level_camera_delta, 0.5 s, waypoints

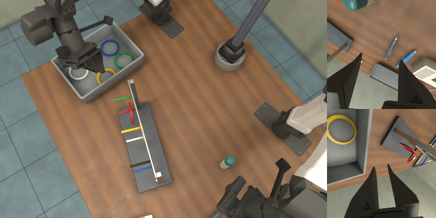R -187 703 383, 24 81 -53, 82 -47 -34, 25. L 199 717 18, -39 92 0, 64 27 -72, 75. Camera 845, 1 94 34, 100 -1 0

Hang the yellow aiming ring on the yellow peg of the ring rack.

R477555565530529537500
